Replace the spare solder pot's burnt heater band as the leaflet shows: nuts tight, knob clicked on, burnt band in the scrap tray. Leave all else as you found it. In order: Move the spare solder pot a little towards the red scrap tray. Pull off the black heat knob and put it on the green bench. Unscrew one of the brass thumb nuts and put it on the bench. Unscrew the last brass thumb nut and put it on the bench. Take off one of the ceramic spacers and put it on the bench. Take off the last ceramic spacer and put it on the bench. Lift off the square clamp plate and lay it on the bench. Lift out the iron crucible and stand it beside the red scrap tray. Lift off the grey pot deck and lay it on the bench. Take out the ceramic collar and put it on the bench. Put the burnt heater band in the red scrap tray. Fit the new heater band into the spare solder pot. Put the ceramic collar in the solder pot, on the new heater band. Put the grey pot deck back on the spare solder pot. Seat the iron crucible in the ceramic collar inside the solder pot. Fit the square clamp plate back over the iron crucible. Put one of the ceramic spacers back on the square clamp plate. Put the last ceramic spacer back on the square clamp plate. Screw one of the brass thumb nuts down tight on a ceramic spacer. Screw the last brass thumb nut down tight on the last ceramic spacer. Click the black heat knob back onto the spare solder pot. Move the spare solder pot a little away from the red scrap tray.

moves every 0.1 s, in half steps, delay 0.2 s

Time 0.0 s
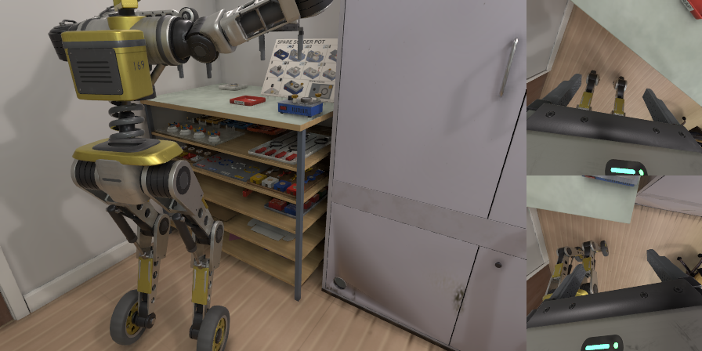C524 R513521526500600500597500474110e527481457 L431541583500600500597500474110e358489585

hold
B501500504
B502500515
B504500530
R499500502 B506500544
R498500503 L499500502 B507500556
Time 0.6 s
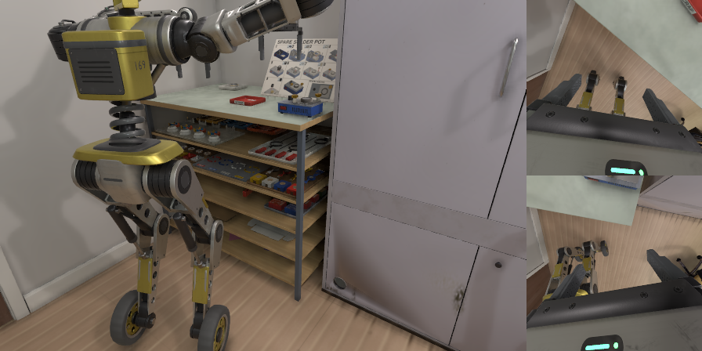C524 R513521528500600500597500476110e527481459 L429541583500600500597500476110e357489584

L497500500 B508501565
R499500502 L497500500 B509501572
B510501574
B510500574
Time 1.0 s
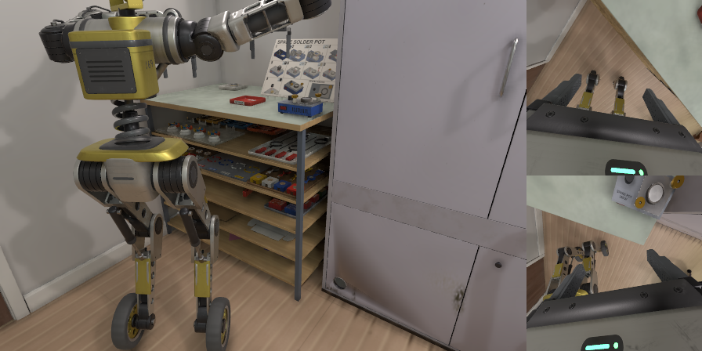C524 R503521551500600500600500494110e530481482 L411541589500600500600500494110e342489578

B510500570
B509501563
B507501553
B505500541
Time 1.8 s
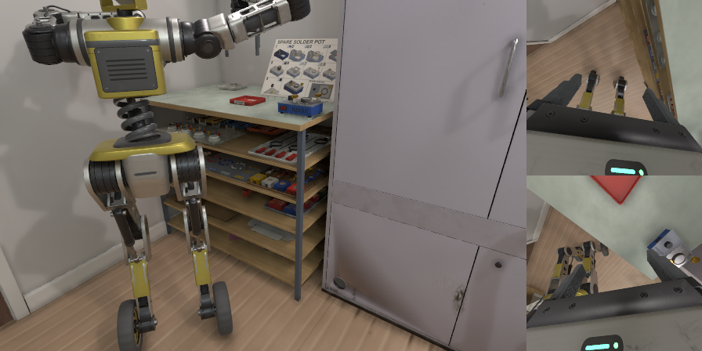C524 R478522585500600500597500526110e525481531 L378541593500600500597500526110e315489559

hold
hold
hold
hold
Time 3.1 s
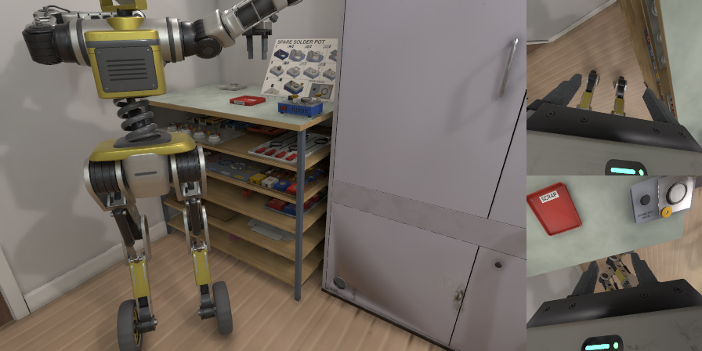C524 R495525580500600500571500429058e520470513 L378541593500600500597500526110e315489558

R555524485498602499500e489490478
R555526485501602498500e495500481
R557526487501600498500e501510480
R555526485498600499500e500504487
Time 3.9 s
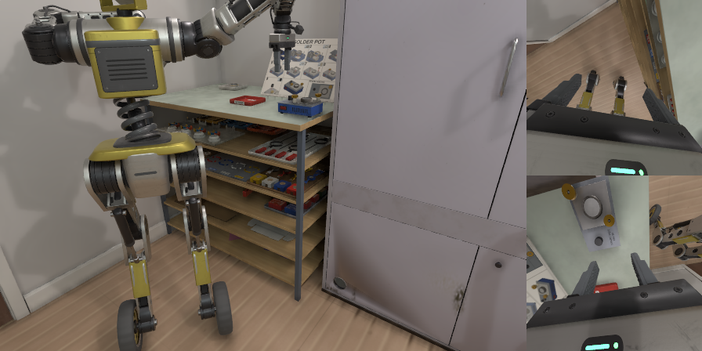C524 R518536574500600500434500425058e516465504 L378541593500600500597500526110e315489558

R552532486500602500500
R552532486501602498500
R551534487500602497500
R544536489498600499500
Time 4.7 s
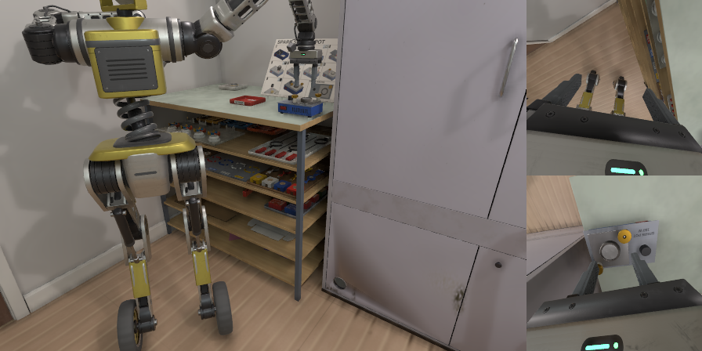C524 R539550568500600500419500559058e513459512 L378541593500600500597500526110e315489558

hold
R500502500
R500512497
R498526493
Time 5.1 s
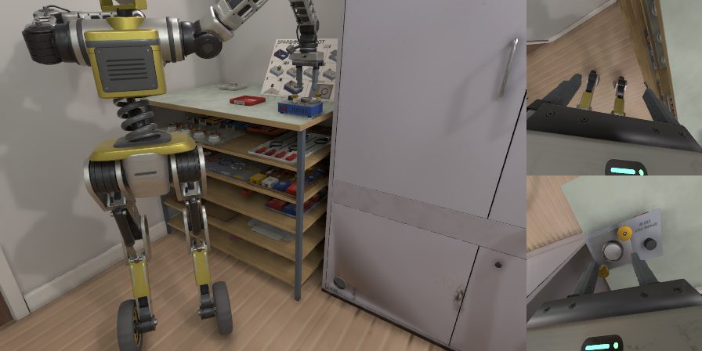C524 R540551568500600500426500567058e513459512 L378541593500600500597500526110e315489558

R499538494
R500544497
R501540498
R500530500
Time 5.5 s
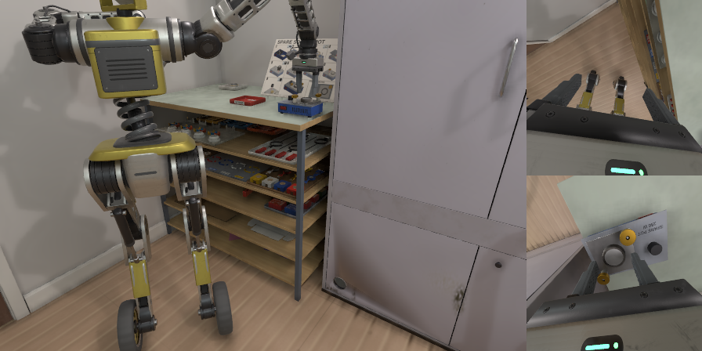C524 R540556567500600500425500567058e514460513 L378541593500600500597500526110e315489558

R500516500
hold
hold
hold
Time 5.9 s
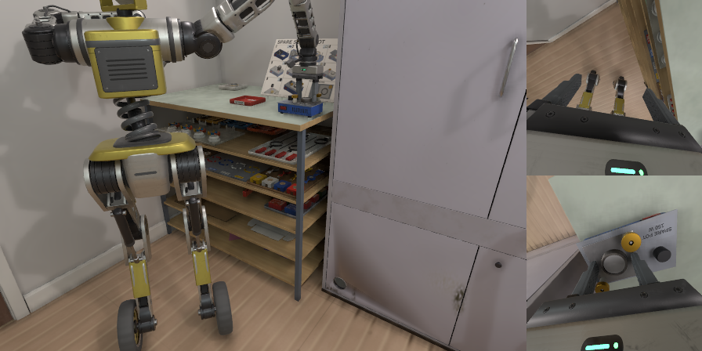C524 R540563567500600500425500567058e516463516 L378541593500600500597500526110e315489558

R500498500501500498460
R500500500501500498460
R500500500500500500460
R500500500500500500490
R500496500500500500490
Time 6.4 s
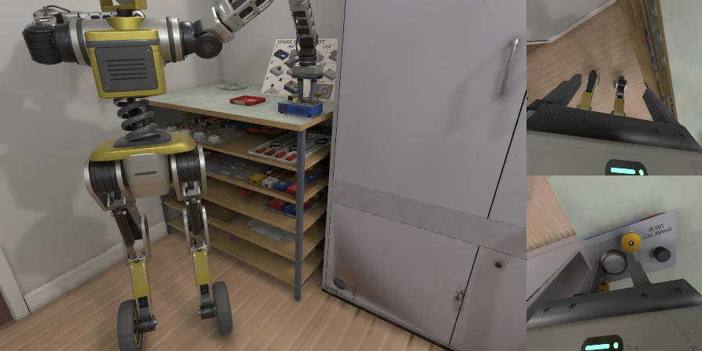C524 R540563567500600500425500567044e516462516 L378541593500600500597500526110e315489558

R500488500500500500490
R500480500
R500472500
R499474502
R499474502
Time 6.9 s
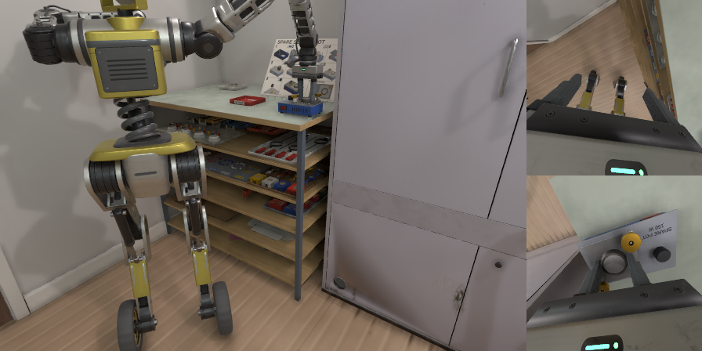C524 R540562566501600499425501567044e516462516 L379541593500600500597500526110e315489558

hold
hold
hold
R488484521
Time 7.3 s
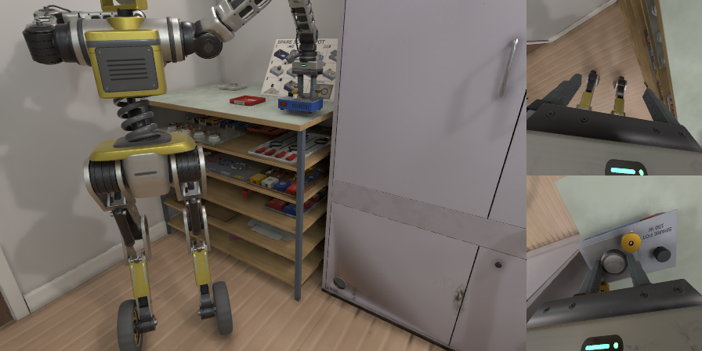C524 R540559567501600500425501567044e515460515 L379541593500600500597500526110e315489558

R478476544502502504500
R466478568e509510533
R460488578502500501500e512516546
R457500583e513522554
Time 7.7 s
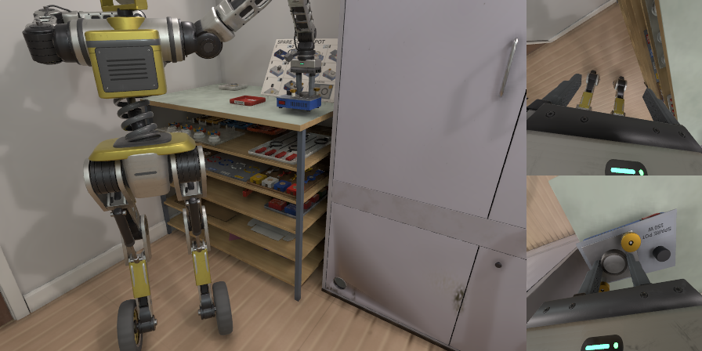C524 R538557571500600500426500567044e515460517 L379541593500600500597500526110e315489558

R460508578
R470516553
R482522529
R493512509
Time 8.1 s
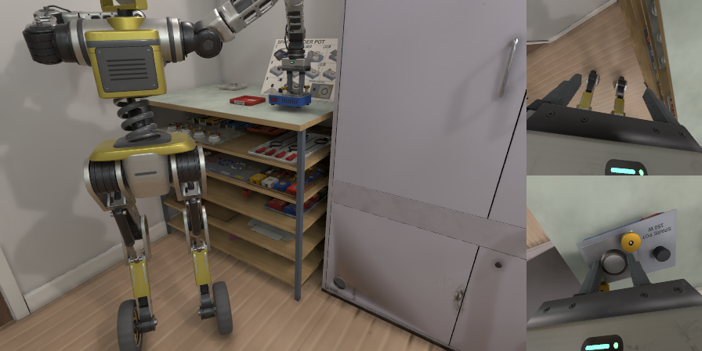C524 R530558588500600499426501567044e518465528 L379541593500600500597500526110e315489558

R496498505
hold
hold
hold
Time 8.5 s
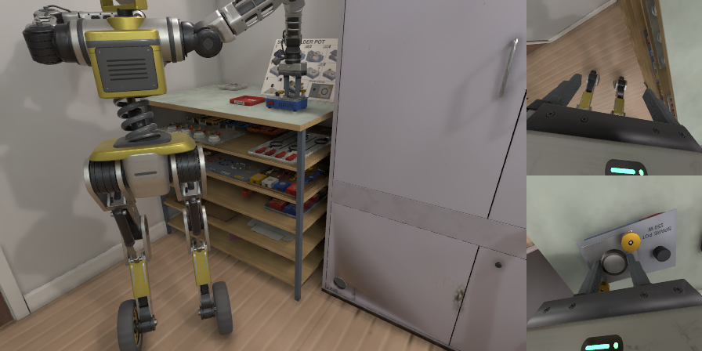C524 R528562592500600500426500567044e519468532 L379541593500600500597500526110e315489558

R500500500500500500514
hold
R498500499
hold
hold
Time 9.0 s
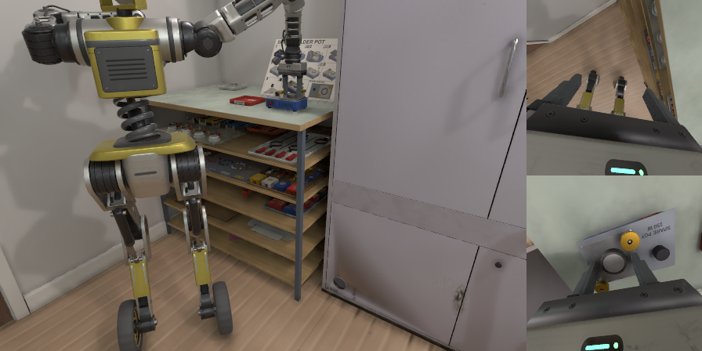C524 R528562592500600500426500567058e519468532 L378541593500600500597500526110e315489558

hold
hold
R500476500
R500452500500500500478
R492436507500498500500
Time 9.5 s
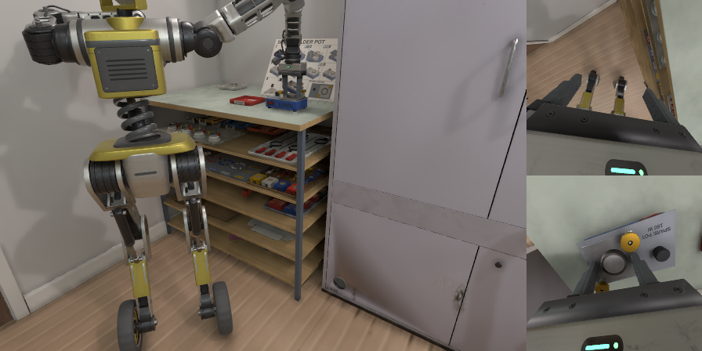C524 R528562592500600500426500567058e519468532 L378541593500600500597500526110e315489558

R481436518500496500500
R460454537500494500500
R442478553500492500500
R441502555500490500500
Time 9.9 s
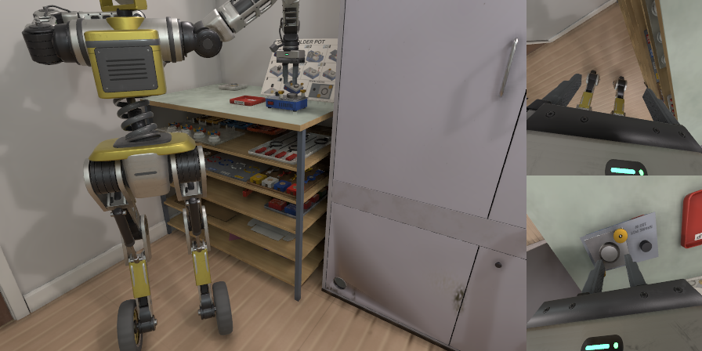C524 R526551594500600500425500566036e517464530 L378541592500600500597500526110e315489558

R452516544500492500500
R474514523
R491506508
hold
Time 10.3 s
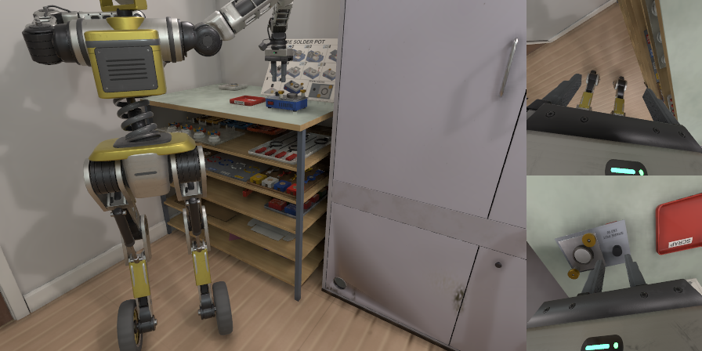C524 R514550605500600500421500561036e516465538 L378541593500600500597500526110e315489558

hold
R500518503500498500500
R502536504
R502552504500498500500
R502556501
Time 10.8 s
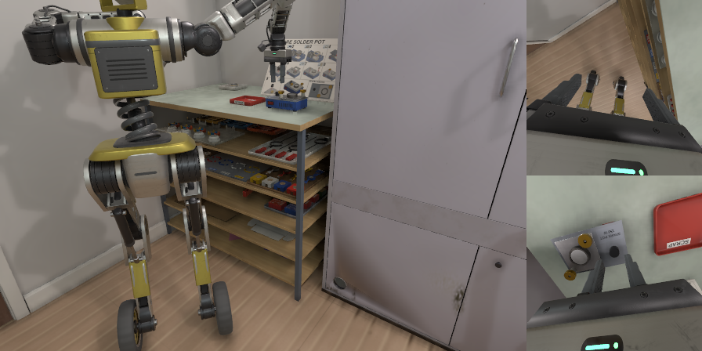C524 R514551605500600500420500560036e516467540 L378541592500600500597500526110e315489558

R500550500
R500538500
R500522500
hold
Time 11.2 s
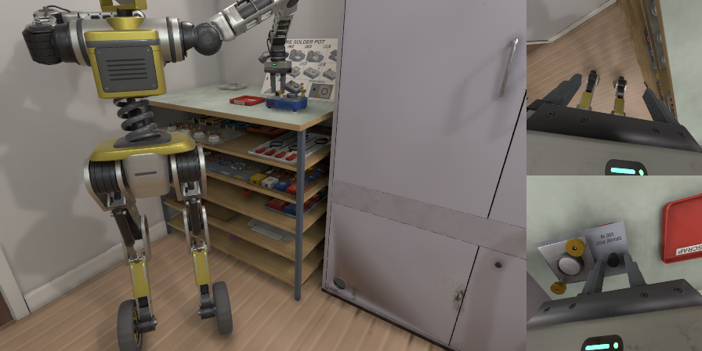C524 R514562606500600500420500560036e518472543 L378541593500600500597500526110e315489558

hold
hold
R498504499499500502464
hold
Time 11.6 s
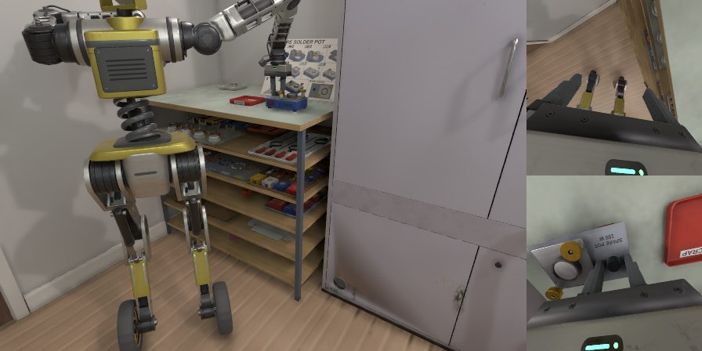C524 R514565606500600500420500560036e519473544 L378541592500600500597500526110e315489558

hold
hold
R499504502498500503500
R499504502492500507500
R499502502490500510500
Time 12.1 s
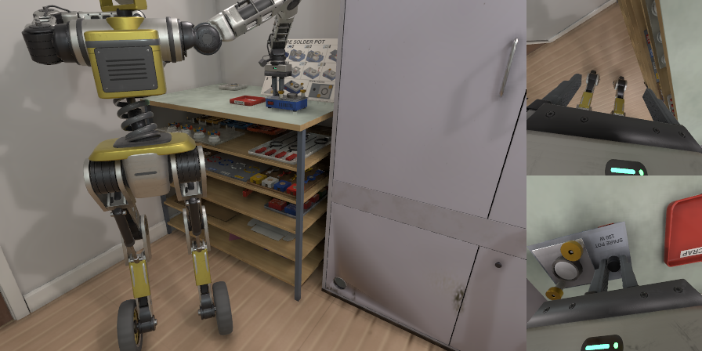C524 R514565606500600500420500560021e519473544 L378541592500600500597500526110e315489558

R498502499490500510500
R500504500491500508500
R500504500493500505500
R499502502
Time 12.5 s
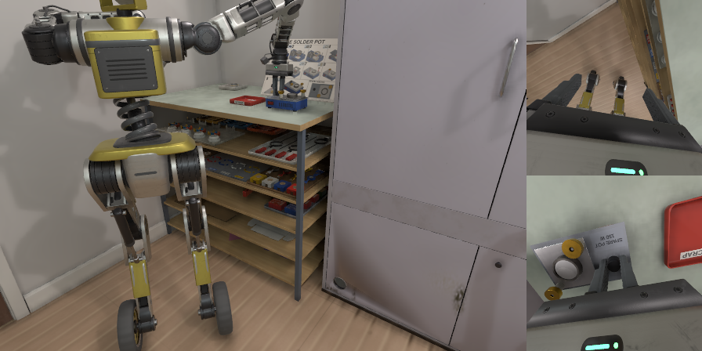C524 R514564606494600493420500560021e520476545 L378541592500600500597500526110e315489558

R499498502502500497500
R499492502507500495500
R499488502511500493500
R500486500511500493500
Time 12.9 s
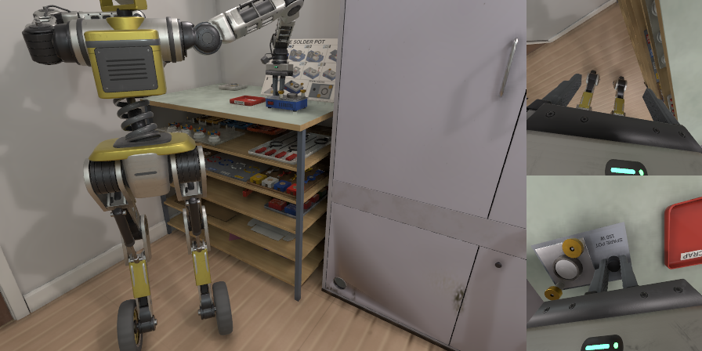C524 R514564606495600493420500560021e520477546 L378541593500600500597500526110e315489558

R500484500509500495500
R500488500505500497500
R500494500502500497500
hold
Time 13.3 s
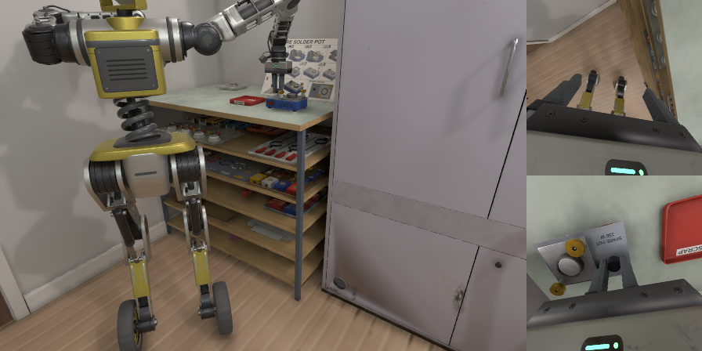C524 R514561606499600500420499560021e518472543 L378541593500600500597500526110e315489558

hold
R500478500
R500454503
R509438520
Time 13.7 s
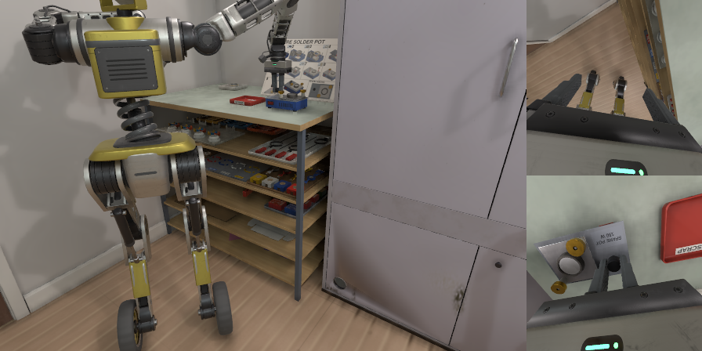C524 R514561606500600500420500560021e518471542 L378541593500600500597500526110e315489558

R522440540
R529472559
R533510567
R529552554
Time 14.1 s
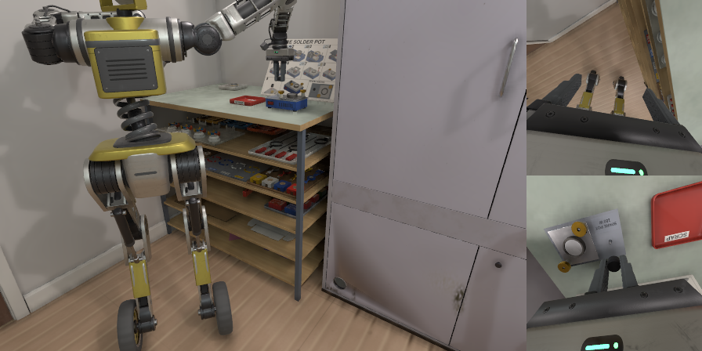C524 R517548612500600500420500560021e517469542 L378541592500600500597500526110e315489558

R520580536
R512594520
R506594512
R503578505
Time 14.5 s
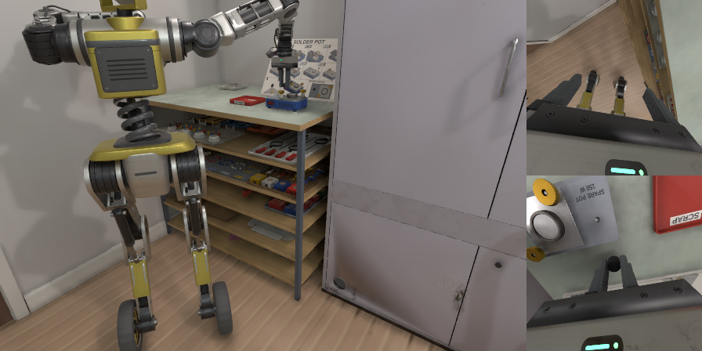C524 R522560622500600499420500560021e517478554 L378541593500600500597500526110e315489558

R500558503
R500530500
hold
R500500500
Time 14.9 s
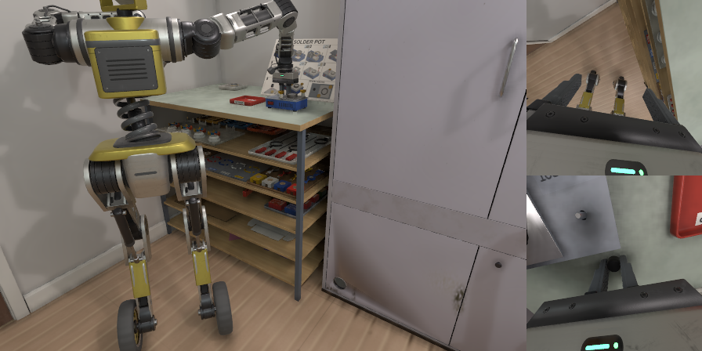C524 R523575623500600500420500560021e516486559 L378541593500600500597500526110e315489558

hold
hold
R500500500500500500515
hold
hold
